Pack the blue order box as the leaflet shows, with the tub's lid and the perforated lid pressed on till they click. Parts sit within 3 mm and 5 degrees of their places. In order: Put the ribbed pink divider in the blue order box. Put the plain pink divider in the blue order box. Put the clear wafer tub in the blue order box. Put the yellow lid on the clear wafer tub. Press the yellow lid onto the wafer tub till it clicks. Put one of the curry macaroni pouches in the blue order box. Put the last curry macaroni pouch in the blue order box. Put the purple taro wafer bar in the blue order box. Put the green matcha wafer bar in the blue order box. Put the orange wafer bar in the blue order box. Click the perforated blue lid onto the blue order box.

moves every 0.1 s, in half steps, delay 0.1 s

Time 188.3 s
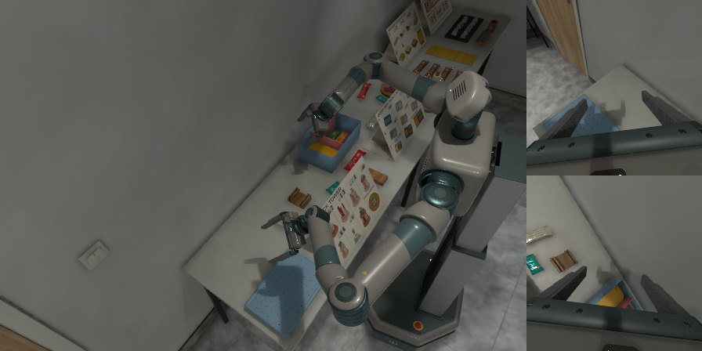C550 R511808565453584528487462592128e598753609 L467819425429571505482475595128e529752339

B485540479
B483547475
B481553471
B480558468
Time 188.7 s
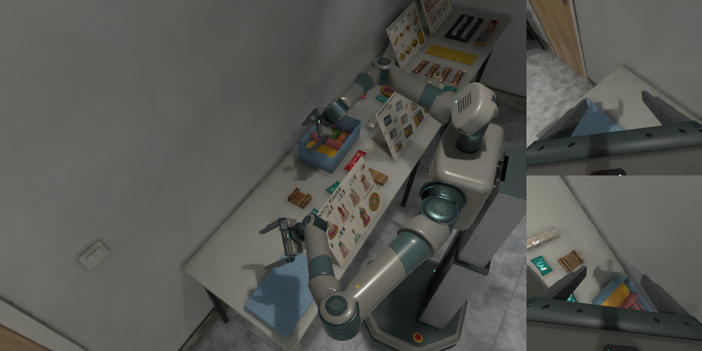C550 R516807555455584530492462592128e605753595 L463819419430571509487475596128e521752330

B478562466
L502498499 B477566465
B475569463
B475570462
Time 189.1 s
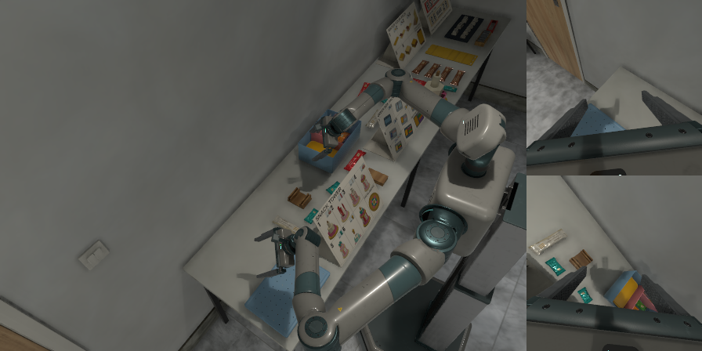C550 R522807541458584535501462593128e615753573 L457819410431571516497475597128e506752316

B475570462
B476570463
B476569463
B477566464
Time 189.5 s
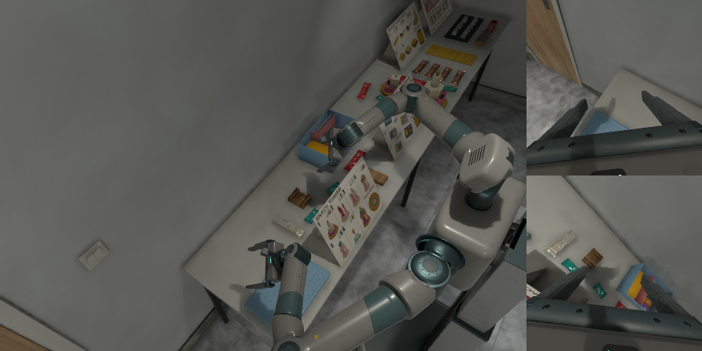C550 R528807524462584539511462592128e624753545 L449819401433571523507475596128e487752302

B478561467
B479556470
B481551472
B484545475
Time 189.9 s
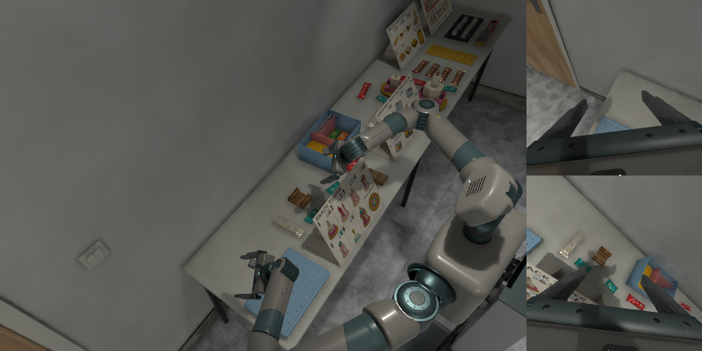C550 R531807508466584543519462590128e629753520 L441819393436571530516475595128e469752292

B486538479
B489530484
B492522488
B495513493
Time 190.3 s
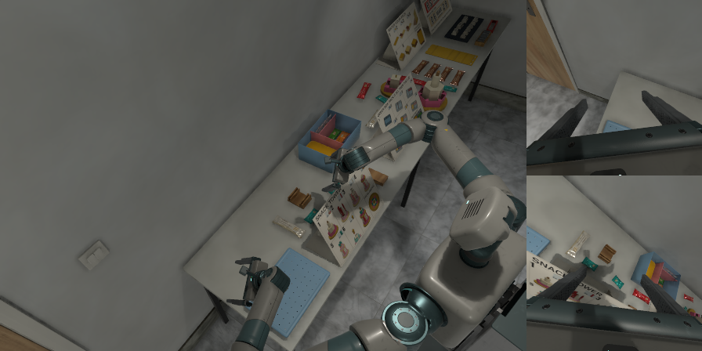C550 R532807498469584545525462589128e631753504 L435819389438571534522475594128e458752286

hold
hold
hold
hold
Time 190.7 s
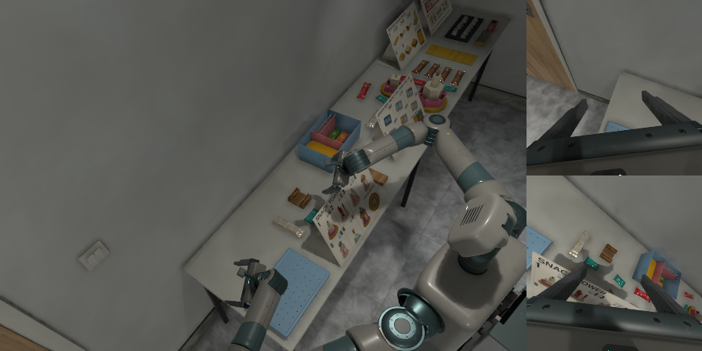C550 R533807496469584545526462589128e632753501 L434819388438571534523475594128e455752285

hold
hold
hold
hold
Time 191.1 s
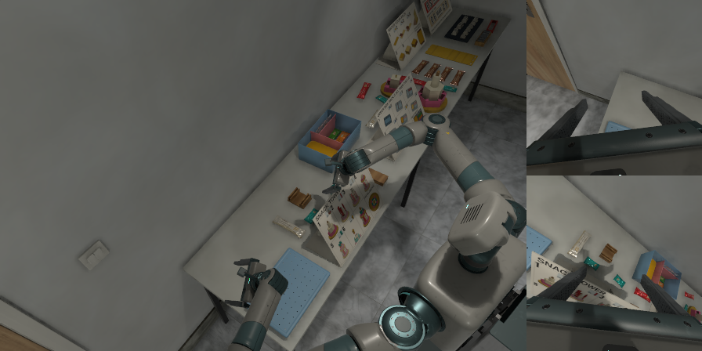C550 R533807496469584545526462589128e631753501 L434819388438571534523475594128e455752285

hold
R491496479500496497500 L508512494502496496500
R479492453501492492500 L512528486503492490500
R458488416501484482500 L516548475504484479500
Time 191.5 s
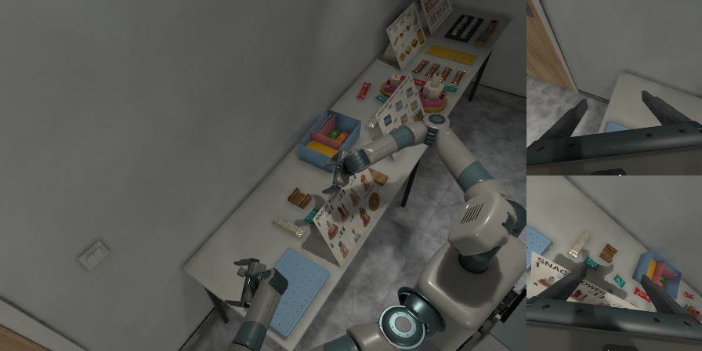C550 R533807496469584545526462589128e631753501 L435819388438571534523475594128e455752285

R441486389502476473500 L518564468507476469500
R429484366502466463500 L522574463508468461500
R423484352500458457500 L528582461509460453500
R423486345498450451500 L529582460508456451500
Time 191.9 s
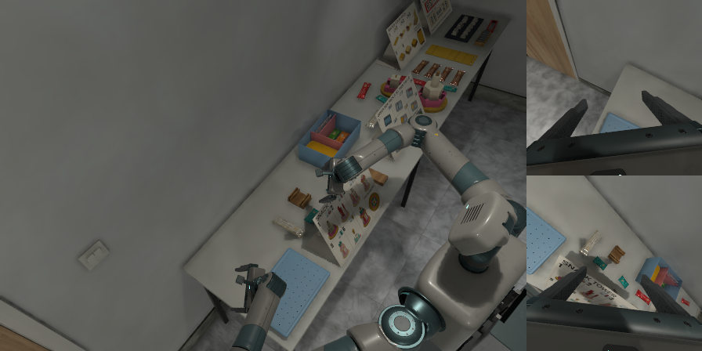C550 R525806481475587542511459591128e614750497 L437828384445578530509470595128e456754283

R425496341495446448500e335444405 L532580460506452449500e499506506
R428520346492442448500e342450395 L531576461502450450500
R437550354490440447500 L532574463500448452500
R455592383486440450500 L532574463498446451500
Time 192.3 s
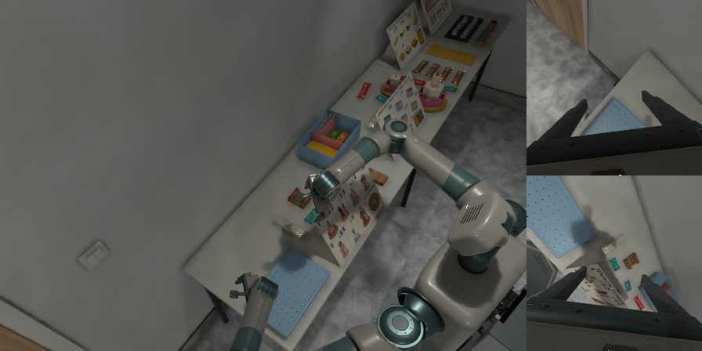C550 R512805457489593536475462589128e589742483 L441841378461589521477468592128e456756283

R474628414483440452500 L533576461494446454500
R498656451481442456500 L531576461491444456500
R515670481482446461500 L533576461489446460500
R524674499483452468500 L532574463490450465500
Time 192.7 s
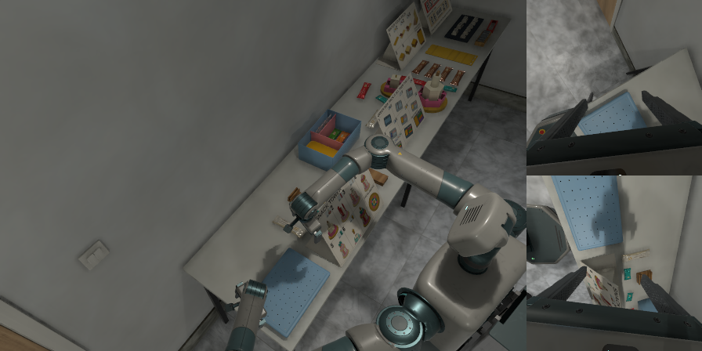C550 R506822442505596527440481578128e573748471 L445854372480597511445480581128e456758285

R527674509485460474500 L530570464490458470500
R528666514489474483500 L523560467491468479500
R528654519 L518546474493478485500
R525626519 L512530483495486491500
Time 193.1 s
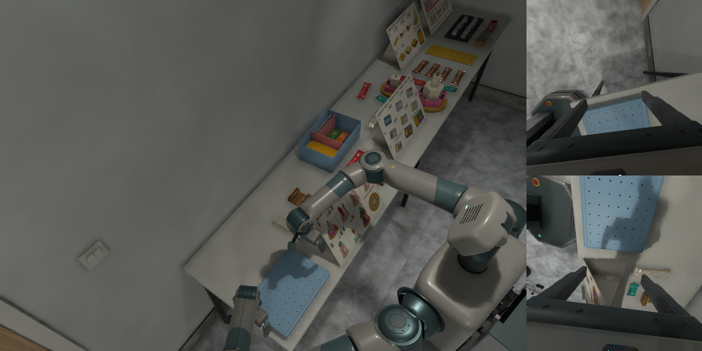C550 R509849442515597521422499562128e572765468 L449865366496600502424495565128e455762287

R519596518
R513556510
R508528507
hold
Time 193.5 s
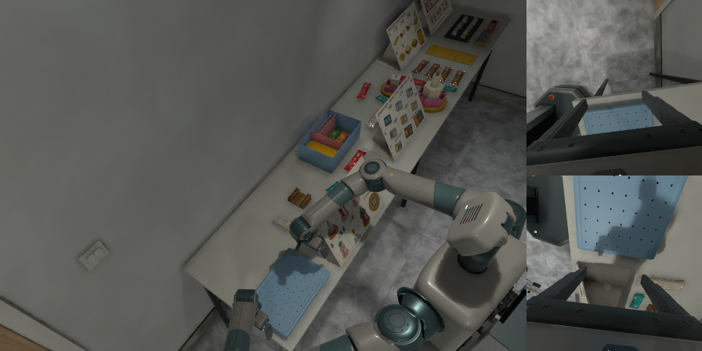C550 R512867445516596521421501561128e574775467 L450869364500600500420500560128e455763288

hold
hold
hold
R502514499 L502514499
R502532499 L502532499
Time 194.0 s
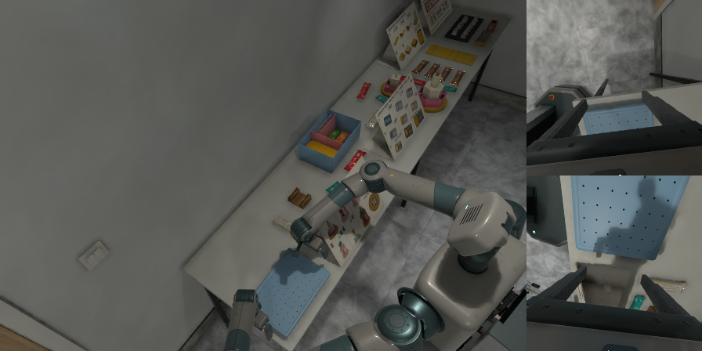C550 R512868445516597521421500561128e574776467 L450869364500600500420500560128e455763288

R502554496 L500552497500502500500e496516524
R500564497 L500562497e497524525
R502568496 L500566497e496526528
R500562497 L502562499
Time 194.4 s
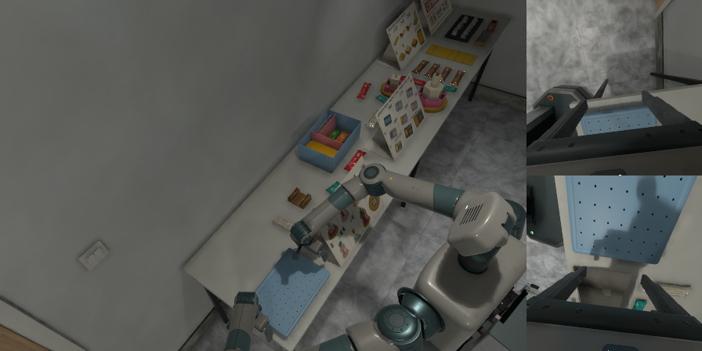C550 R512875445516597521421500561128e574780465 L450876364500600500421500561128e455765290

R502552496 L503552500
R499540496500500503500 L503540500
R497526490495500506500 L504524502
R491514485490500510500 L504512502
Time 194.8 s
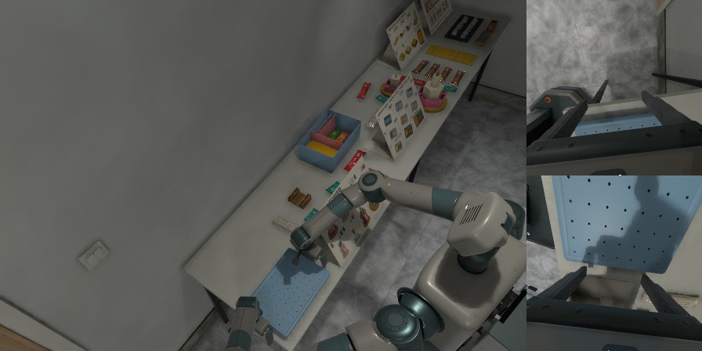C550 R512884444516597521421500561128e573785462 L450885364500600500421500561128e455769294

R487506480484500512500 L504502502
R486502478483500513500 L505498504
R485502474483500513500 L505498504
R483502475483500513500 L505498504
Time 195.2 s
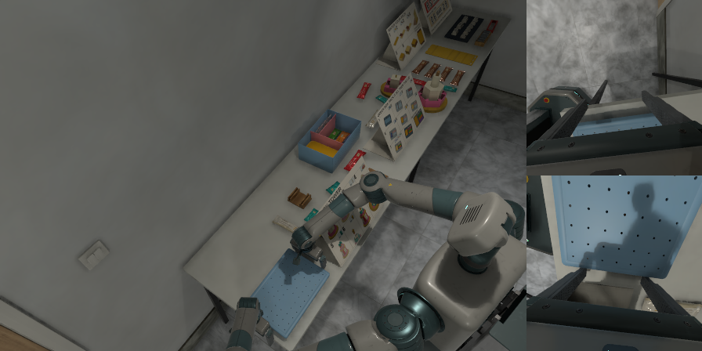C550 R510886442511598514421500561128e575787463 L450887364500600500421500561128e455770294

R484500477484500512500
R486500478484500512500 L505498504
R487498480486500511500
R489498483487500510500 L505496504
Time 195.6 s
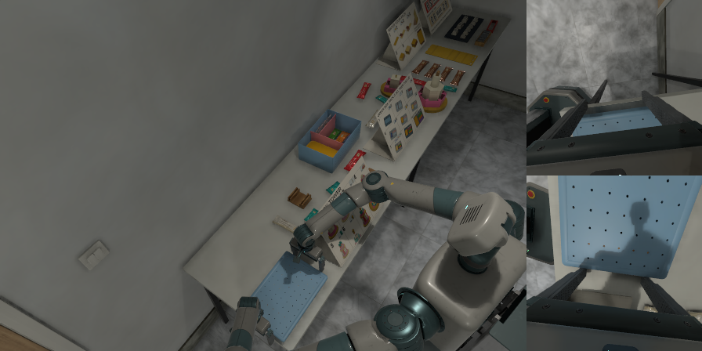C550 R507887438504600506421500561128e578789465 L451887365500600500421500561128e455771295

R494498489
hold
hold
R502498499500500503500 L504498499
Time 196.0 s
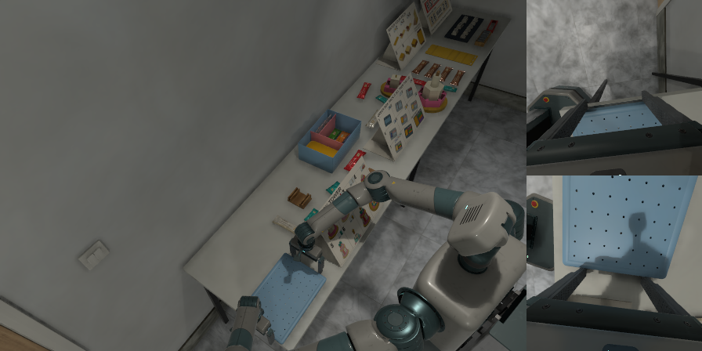C550 R505887436500600500421500561128e580790466 L451887365500600500421500561128e455771295

hold
hold
hold
R503498498 L503498500
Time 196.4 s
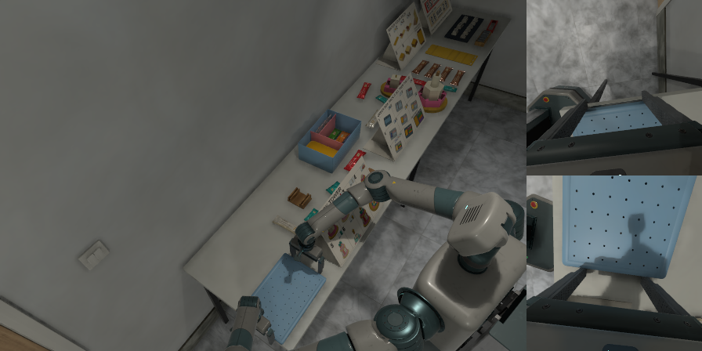C550 R505887436499600500421499561128e580790467 L451887365500600500421500561128e455771295

R499498493 L506498505
R497498490 L509498508
R493498485 L513498513
R492498483 L515498516
R491498482
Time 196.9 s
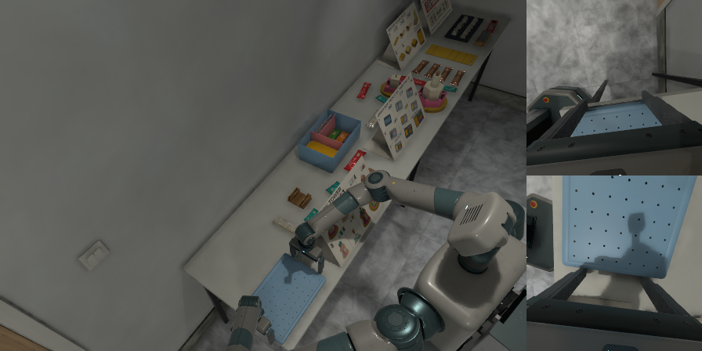C550 R505887436500600501421499561128e580790466 L451887365499600499421500561128e454771295

R490498480 L516498518
hold
L515496519
R487488480 L515486519
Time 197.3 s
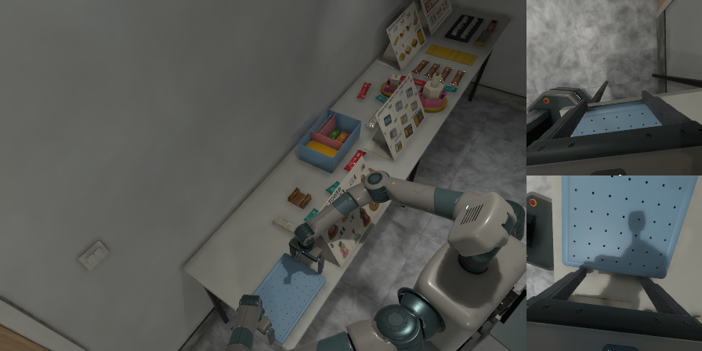C550 R505886436501600502421499561128e579790466 L451887365499600498421500561128e454771296

R484474479 L512472519
R478448479 L505448519
R470424480 L496426521
R461400485495502504500 L485404527
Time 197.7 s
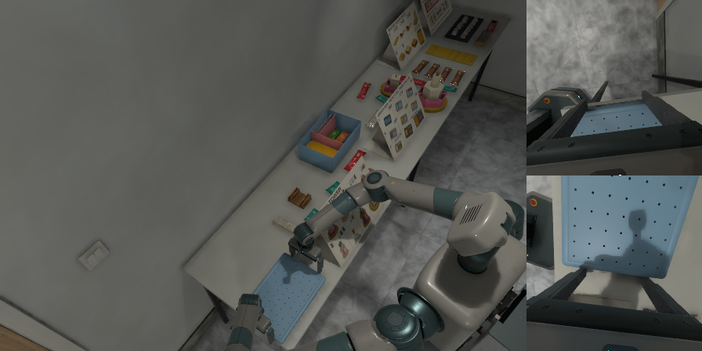C550 R505884436501600502420500561128e578788466 L451884365499600498421500561128e454770295

R450388491 L470390536505504496500
R440382498495504504500 L459384545
R431382506 L449384552505506496500
R431386508494506505500 L445384556
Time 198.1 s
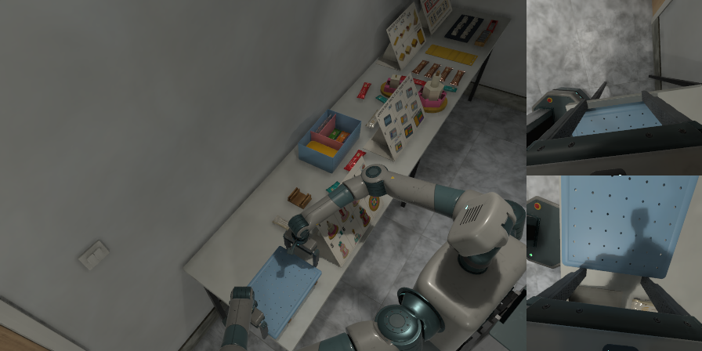C550 R499870438501600502421500561128e575780467 L445870367498600498421500561128e454764293

R427386511 L441386558506506498500
R427388511494506505500 L441386561506506498500
R427390514 L443390560506506498500
R435402510495504504500 L452402555
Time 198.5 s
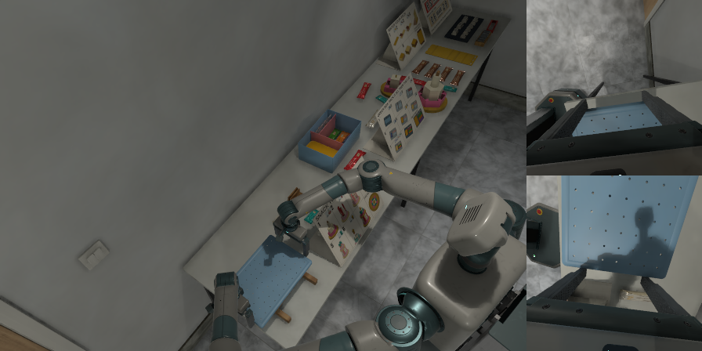C550 R490853442501600502422500563128e570770465 L434853373499600498422500563128e453759295

R445418505495504504500 L464420548
R462444494 L481442538504504499500
hold
hold
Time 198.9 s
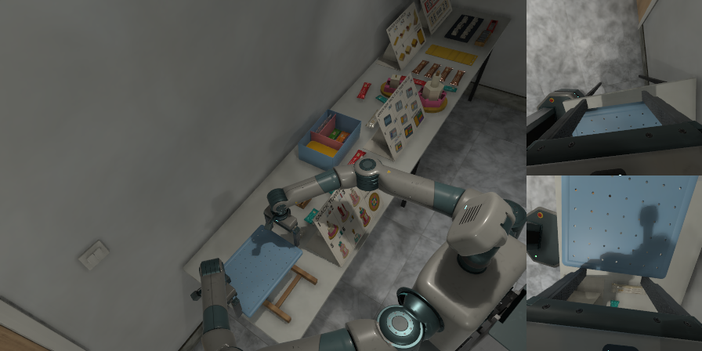C550 R482841447502600502423500564128e565763460 L425841378499600498423501564128e452756300

hold
hold
L515494519
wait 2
B501498501
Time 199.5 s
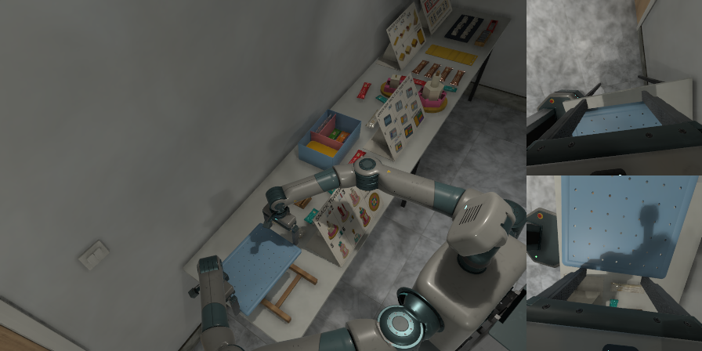C550 R481839447501600502424500565128e565762460 L424839379498600498424500565128e451755301

B503497501
B504495501
B504495501
L515496519 B505494501
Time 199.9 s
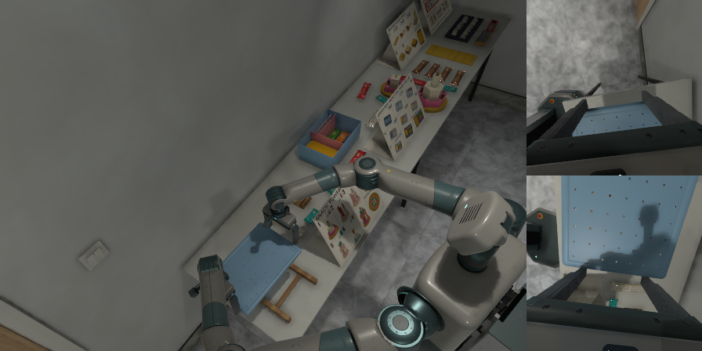C550 R481839448501600502424500564128e565762461 L424839380498600498424500565128e452755302

B506493502
B507492502
B507492502
B507492502
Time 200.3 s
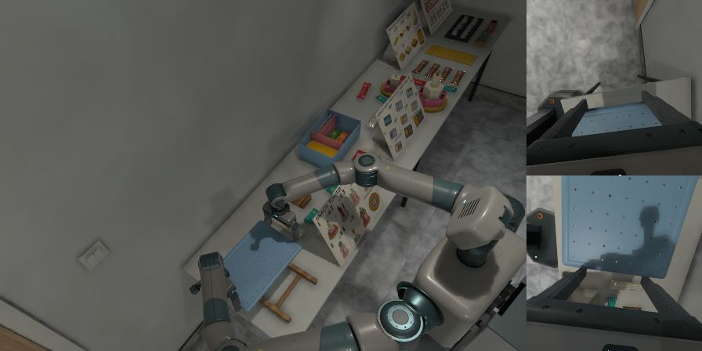C550 R482839451501600502423500564128e565762465 L424839382498600498423500564128e453755304

B506491502
B506491502
B506492502
B506493502
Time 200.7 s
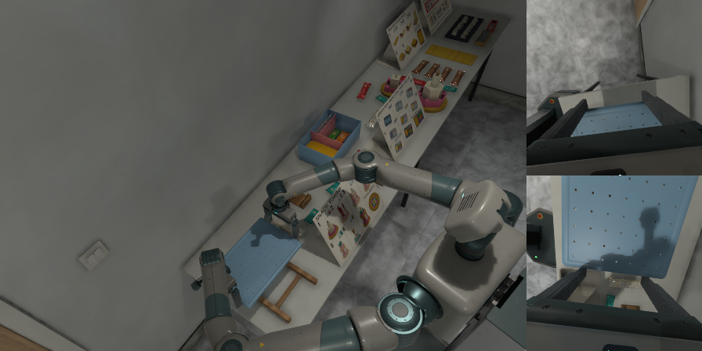C550 R482839455501600502423500564128e565762469 L425839386498600498423500564128e454755308

B506494501
B505494501
B504495501
B503496501
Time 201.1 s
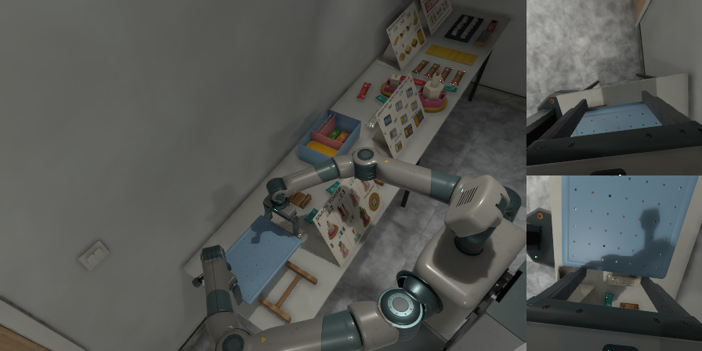C550 R482839458501600502423500563128e565762472 L426839389498600498423500564128e455755311

hold
B501499500
B503496501
B509488503
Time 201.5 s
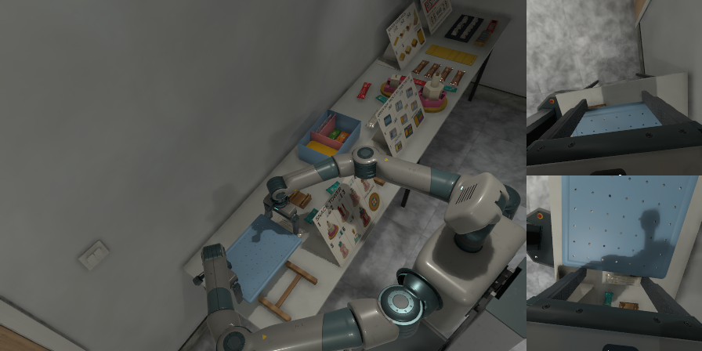C550 R482839459501600502423500563128e565762473 L426839390498600498423500563128e455755312

B517479505
B524471507
B531463508
B536457510
